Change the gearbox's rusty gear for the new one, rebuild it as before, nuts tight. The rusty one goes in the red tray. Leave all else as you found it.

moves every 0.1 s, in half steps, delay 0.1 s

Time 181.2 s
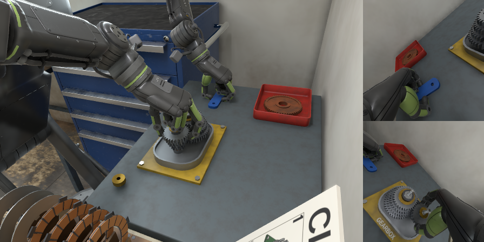C534 R490587360500600500599500486049t515514624i523578625m506578625r490543556l478541551e437507298 L520608422500600499410501543015t517474607i517433608m506456574r490460566l478461560e485518496

Lt500498499i501505498
Lt501495499i501506499m500500497r500500497l501500497
Lt501495499i501506499m500500497r500500497l500500498
Lm500500497r500500497l500500498
Li501507498m500500497r500500497l500500498
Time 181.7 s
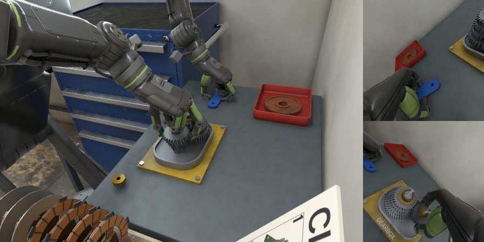C534 R490587360500600500599500486049t515514624i523578625m506578625r490543556l478541551e437507298 L520608422500600499410501543015t517475606i518434607m506456570r490460562l479461556e485518496

Lt500496498m500500497r500500497l500499498
hold
Lm500500497r500499498l500499498
R497496499
hold
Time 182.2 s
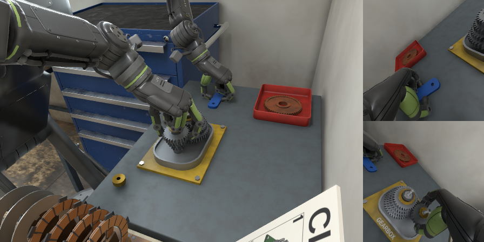C534 R490587360500600500599500486049t515514624i523579625m506578625r490543556l478541551e437507298 L520608422500600499410501543014t517475607i518434608m506456565r490460558l479459552e485518496

Lm500499498r499499499l500499499
hold
R497496499
Lr500499499
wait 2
Rt503529493i499486498
R496502497t501514498i499493499m500493498
R498504496500498500500t500499500i499500500m500501500
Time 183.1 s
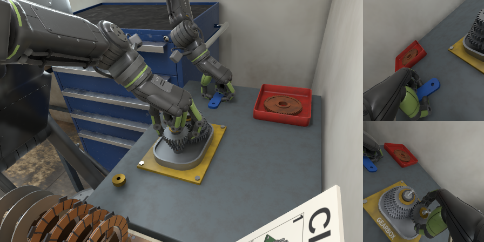C534 R490587360500600500599500487049t514515624i524579625m506578625r490543556l478541551e438507299 L520608422500600499410501543015t517475607i518434608m506455563r490458556l478458551e485518496

R498502496500498500500t500498500i499502500m500502500 L498498501
R496498497t500496500i500504500m500504500 L498492501
R497476499t500489500i500512500m500511500r500498502l500499501 L498474501
R495448498t501489500i500512500r500499504l500499503 L495452496
R480426492500504500500t501493500i500507500r500497504l501497504 L486430478
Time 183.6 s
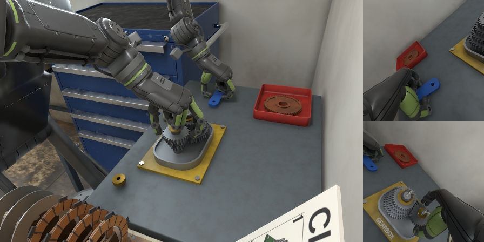C534 R490584360500600500599500487066t514506625i523588626m506587625r490542557l478541551e437506298 L521605422500600499409500542015t517474607i518434608m506455563r490458556l478458551e484517496

R464426482500508500500t501499500i500501500r500499506l501499505 L476420458
R442470469500514500500r500499503 L467426436e526480467
R425524458500518500500r500500502l500500502 L459442420503498501500e539486444
R421558455500520500500r500500502l500500502 L458450414e542490429
R425568459500518500500 L460448413e540488424
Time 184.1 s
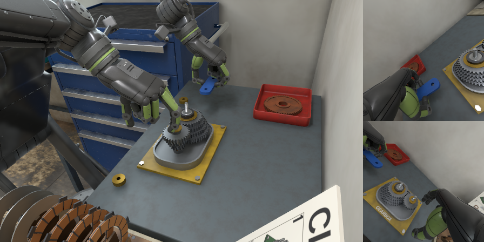C534 R477578352500600500597500476073t515502625i523591625m506591625r490540563l478539557e430500291 L513587407500600500409500541015t517474607i518434608m506455563r490458556l478458551e489511491

R427570463500516500500r500500502l501500502 L459448415
R431568466500516500500r500500502 L456450413500498500500
R445552472500514500500 L455458411
R461536481498510501500 L456470408e523494396
R479518490 L457490412e515502396
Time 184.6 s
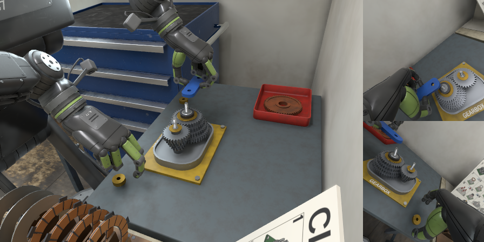C534 R460595343501600500592500462073t515502625i523591625m506591625r490540566l479539559e421514285 L502575383500600500408500540015t517474607i518434608m506455563r490458556l478458551e498509468

L462508421500498500500e506516405
L473520447e500520433
L484526472
L494516492
L497504499
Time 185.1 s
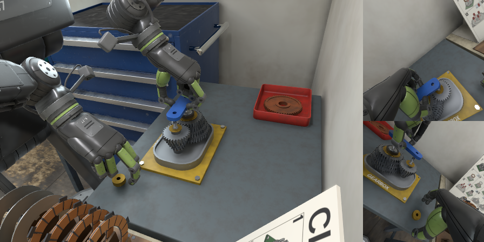C534 R459596342500600500592500461073t515502625i523591625m506591625r490540566l479539559e420516285 L495579367500600500408500539015t517474607i518434608m506455563r490458556l478458551e500513447

hold
hold
Lt498497498i501508496r500499499
hold
R499498503 L499498503
R500500504 L500498504
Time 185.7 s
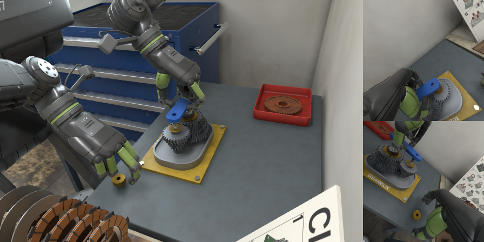C534 R459596342500600499592500461073t515502625i523591625m506591625r490540566l479539559e420515285 L495579367500600500408500539015t517474607i517434608m506455563r490457556l478458551e500513447

hold
hold
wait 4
L496498502500498500500
L496500502
hold
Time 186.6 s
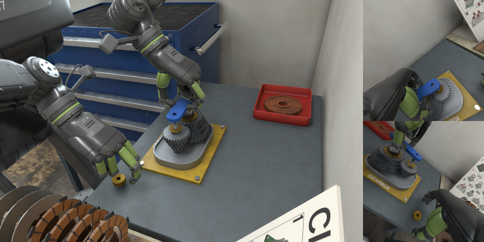C534 R459596343500600499592500461073t515502625i523591625m506591625r490540566l479539559e421516285 L495580367500600500408500539015t516474607i517434608m506455563r490457556l478458551e500513447

L498502501
L498504501
L498504501
L499504503
L499504503
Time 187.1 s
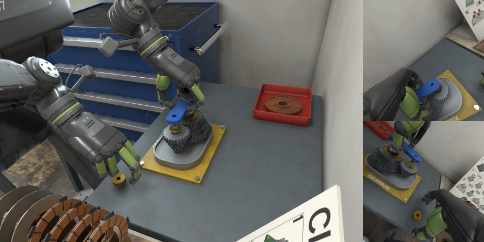C534 R459596343500600499592500461073t515502625i523591625m506591625r490540566l479539559e420516285 L495581367500600500408500539015t516474607i517434608m506455563r490457556l478458551e499514447

hold
L498500501
hold
hold
L498510501
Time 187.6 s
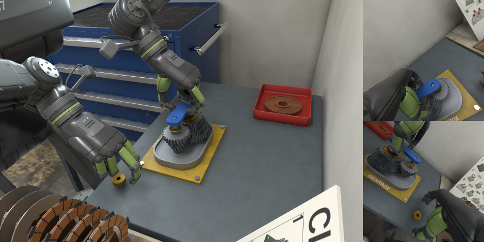C534 R459596343500600499592500461073t515502625i523591625m506591625r490540566l479539559e420516285 L495582367500600500408500539015t516474607i517434608m506455563r490457556l478458551e499515447

L498522501
L499522503
L498514501500500500500
hold
L498500501
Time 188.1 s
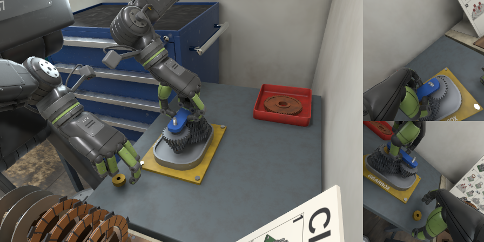C534 R459596343500600499592500461073t515502625i523591625m506591625r490540566l479539559e420516285 L495586367500600500408500539015t516474607i517434608m506455563r490457556l478458551e499518446

hold
hold
R500496500503500501500t500510500i500490500m500495500 Lt500498499i501504499
L498500501500502500500t500501500i500501500
Rt500504500i500496500m500495500 L498498501t500502500i500498500
Rt500503500i500498500m500495500 L498494501t499505501i499496500
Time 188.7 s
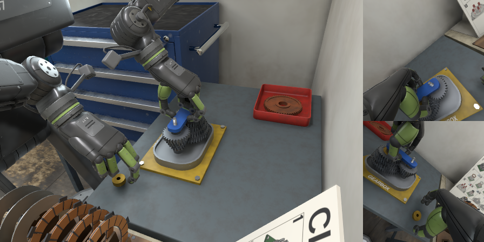C534 R459596343500600501592501461059t515511625i523582626m506586625r490540566l479539559e420515284 L495586367500600500408500539016t516475607i517433608m506455563r490457556l478458551e499518446

Rt500501500m500499500 L499476503t499510501i499489499m500501503r500501502l500501501
Rt500511499i500493499m500496499r500500498l500500499 L498452505t499512504i498486504m500501507r500502506l500500503e505470506
Rt500504500i500498500r499500500l500501500 L497430513500498500500t499508503i498490504m500502507r500501504l500501503e507456514
Rt501514498i500493499m500490498r500500498l500501498 L498422528500496500500m500500506r500503504l501503504e506452524
Rt500495500i500503500m500500501r500500501l500500501 L498454557500490500500m500500505r500501505l501502505e502470544
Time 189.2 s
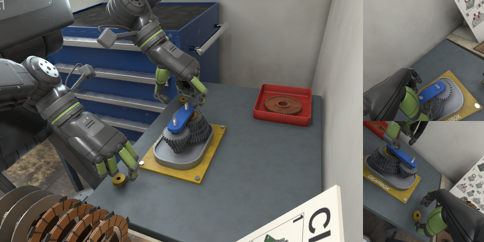C534 R459596343500600501592501461048t515517624i523579625m506581624r490540565l479539559e420515284 L495575369500600500408500538035t515488610i515419611m506457570r490459560l478459554e500512448

Rm500502501 L496498585500484500500
L496526594500482500500r500499503
L497542591500484500500r500500502l500500502
L497550587502484499500r500500501l500500501
R498498501 L496550585503484501500m500500501e482522565
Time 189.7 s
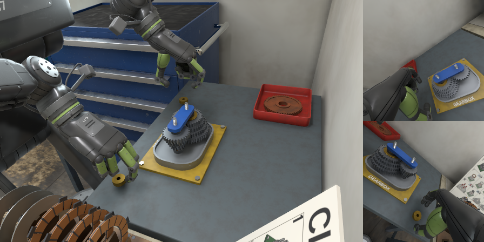C534 R459596343500600501592501461053t515513624i523581625m506581625r490540566l479539560e420515284 L495578391500600499403500525035t515488611i515418612m506457574r490460566l479461559e499512465

L496550585501482502500e477518565
L496548585500484500500e472518568
L496548585500484500500e469516567
L495546579500484500500e468516561
L497536560500488500500e474510547
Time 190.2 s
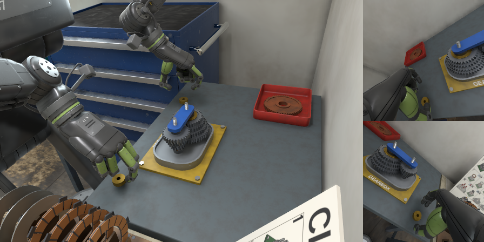C534 R459596343500600501592501461053t515513624i523581625m506581625r490540566l479539560e420515284 L494592414500600500401500510035t515488611i515418612m506457575r490460566l479461559e492517484

L498522541500492500500
L499510521
L498502505
hold
hold
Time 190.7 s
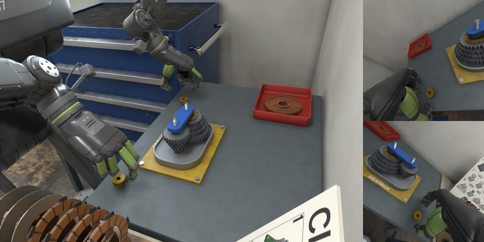C534 R459596343500600501592501461053t515513624i523581625m506581625r490540566l479539560e420515284 L494597422499600500400499505035t515488611i515418612m506457575r490460566l479461559e487519491

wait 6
L497498499
hold
hold
R497514499499500498500t500507500i500494500m500494500
R496530500t500513500i500488500m500488500e507518510
R496534500i500488500m500488500e521502514
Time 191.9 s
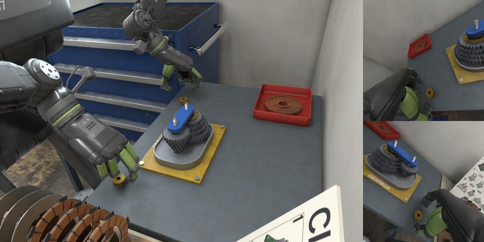C534 R459598343500600500592500461047t515516624i523578625m506578625r490540566l479539560e420516285 L493597422499600500400499505035t515488611i515418612m506457575r490460566l479461559e487519491

R497526499t500511500i500489500m500488500e530486519
R499512498t500509500i500491500m500495500e522484513
Rt500502500i500496500m500495500e507496505
Ri500496500m500499500
Rt501506498i500498499m500496498l500500499
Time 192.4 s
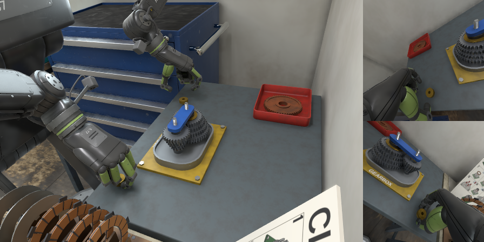C534 R459603343500600500592500461023t515526625i523564625m506565626r490540566l479539560e425515288 L493597422499600500400499505035t515488611i515418612m506457575r490460566l479461559e487519491

Rt501513497i499496499m500494498r500500497l501500497
Rt501518495i499494498m499492497
Rr500500497
Rt501517495i499492498m500492497r500500497l501500497
Rm500492497
R499500498r500500497
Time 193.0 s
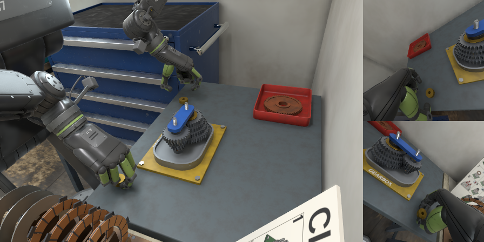C534 R459603343500600500592500461020t515528624i523563625m506564625r490540562l479539556e425515288 L493597422499600500400499505035t515488611i515418612m506457575r490460566l479461559e487519491

R500494500r500501497l500500498
R505478502500494500500
R513460509500486500500
R524448517499478498500r500501498l500501499e493470490
R533444521499470498500e490468489
